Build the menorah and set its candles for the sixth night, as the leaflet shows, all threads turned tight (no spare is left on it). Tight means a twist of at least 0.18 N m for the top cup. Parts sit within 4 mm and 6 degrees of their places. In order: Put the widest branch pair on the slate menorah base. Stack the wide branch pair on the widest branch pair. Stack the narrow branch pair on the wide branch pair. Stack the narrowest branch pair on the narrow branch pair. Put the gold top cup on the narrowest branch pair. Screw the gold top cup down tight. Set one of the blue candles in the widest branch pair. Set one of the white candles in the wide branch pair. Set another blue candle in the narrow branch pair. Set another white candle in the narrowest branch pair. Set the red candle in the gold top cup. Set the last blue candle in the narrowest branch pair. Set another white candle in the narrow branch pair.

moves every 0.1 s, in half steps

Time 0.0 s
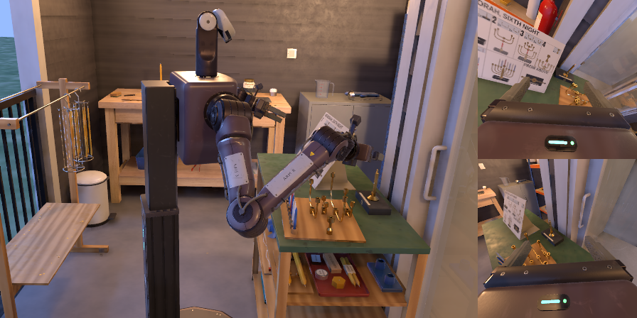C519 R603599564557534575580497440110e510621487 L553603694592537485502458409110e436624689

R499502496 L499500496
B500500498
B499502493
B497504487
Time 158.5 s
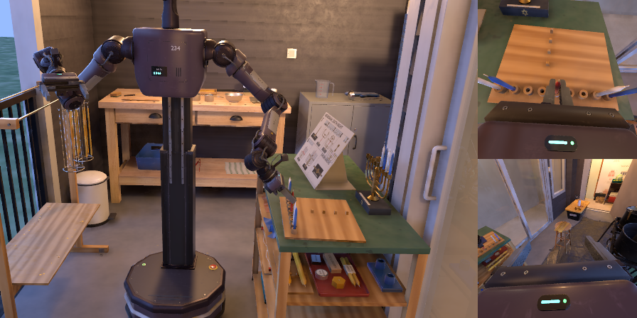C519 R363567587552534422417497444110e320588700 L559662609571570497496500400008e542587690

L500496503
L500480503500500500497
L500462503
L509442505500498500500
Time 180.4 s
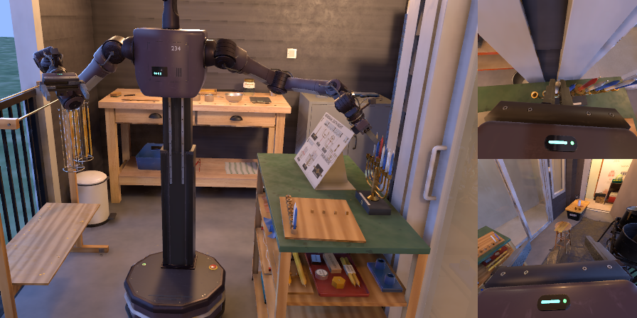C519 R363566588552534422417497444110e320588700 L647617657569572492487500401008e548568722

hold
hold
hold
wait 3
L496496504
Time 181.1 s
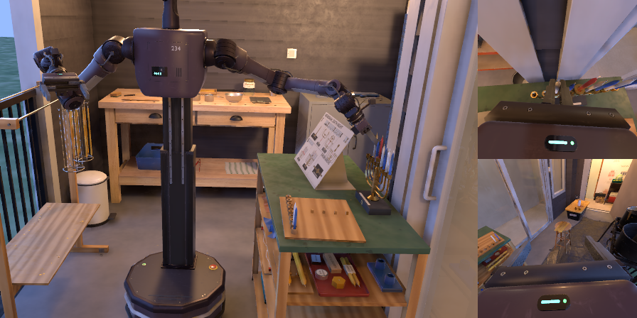C519 R364566588552534422417497444110e320588700 L647617657569572492487500401008e548568722

hold
hold
hold
L499502501499500501500
L499506501
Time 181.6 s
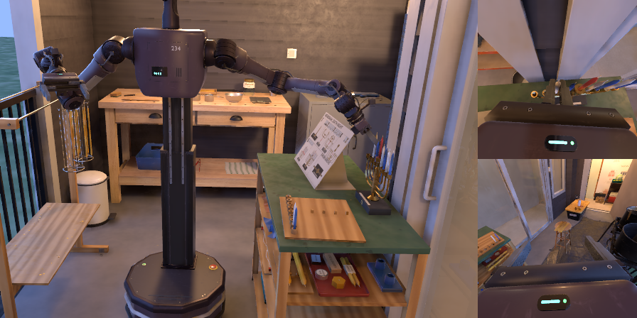C519 R364566587552534422417497444110e320588700 L647617657568573491488500401008e548568722

L499512501500500503500
L499516501
L499518501
L497520503
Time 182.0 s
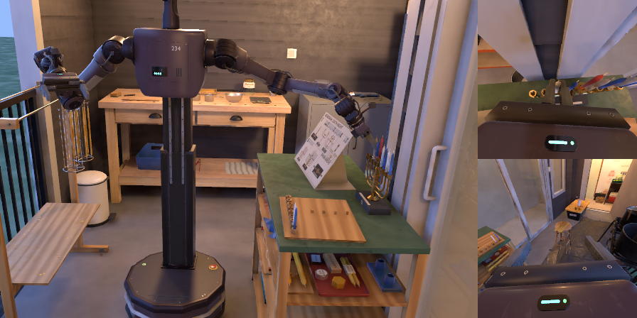C519 R364566587552534422417497444110e320588700 L647621657567573491488500401008e548568722

L497510503
hold
hold
L497498503500500500512
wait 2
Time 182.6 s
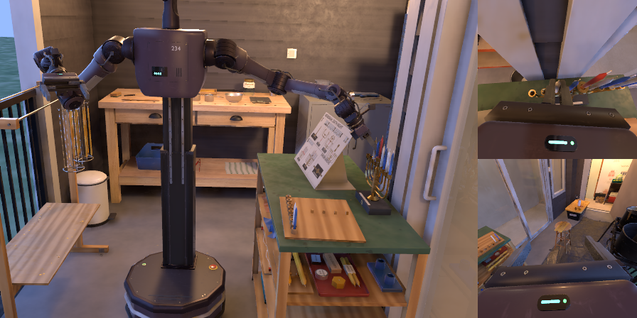C519 R364566587552534422417497444110e320588700 L647622657567573491488500401009e548568722

hold
hold
L499496501
L493488502
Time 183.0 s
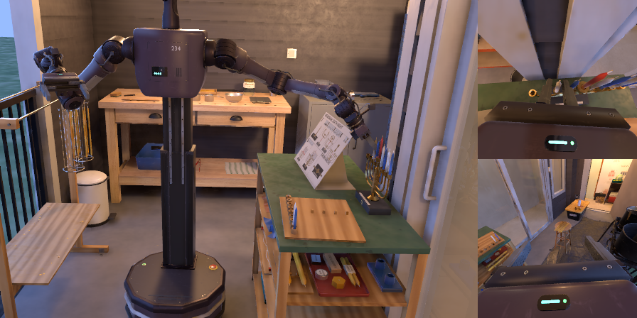C519 R364566588552534422417497444110e320588700 L647622657567573492488500401020e548568722

L482474505
L469458506
L458440506
L451426508500500500540
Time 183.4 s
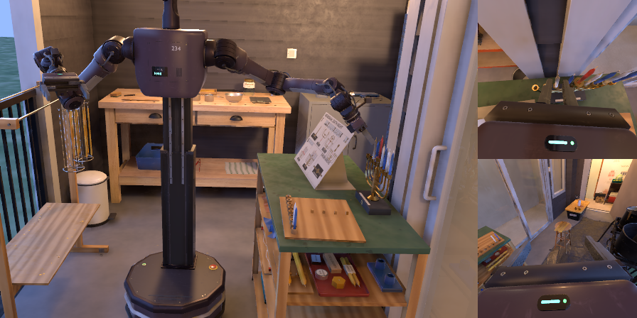C519 R364566587552534422417497444110e320588700 L642616657567573491487500401020e546569725

L444418510
L439416508
L441420510
L449432509500498500500e510492490
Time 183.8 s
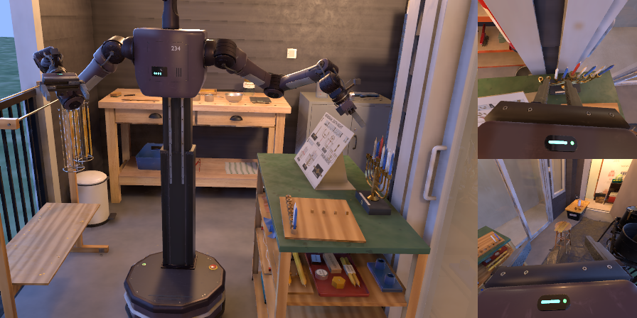C519 R363567588552534422417497444110e320588699 L628596659568573491487500401038e544573725

L465450508e519454515
L479472505e519440527
L490488504e512464511
Le504490501
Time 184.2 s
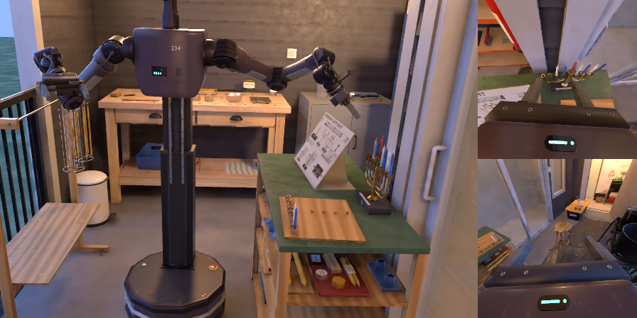C519 R363566587552534422417497444110e320588700 L623589660568573492488500401060e547564728

hold
hold
hold
hold
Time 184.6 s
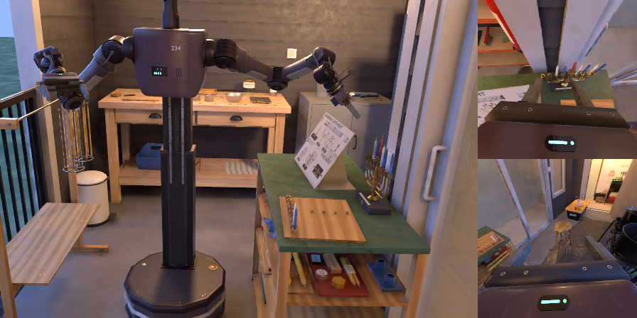C519 R364567587552534422417497444110e320588700 L623589660568573492488500401060e547564728

L497498503
hold
hold
hold
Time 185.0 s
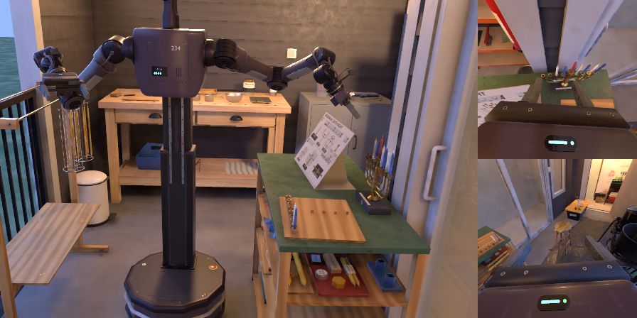C519 R364566588552534422417497444110e320588700 L623589660568573492488500401060e547564728

hold
hold
hold
hold
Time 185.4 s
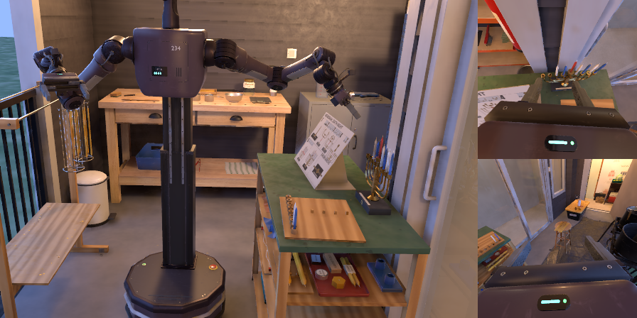C519 R364567587552534422417497444110e320588700 L623589660568573492488500401060e547564728

done
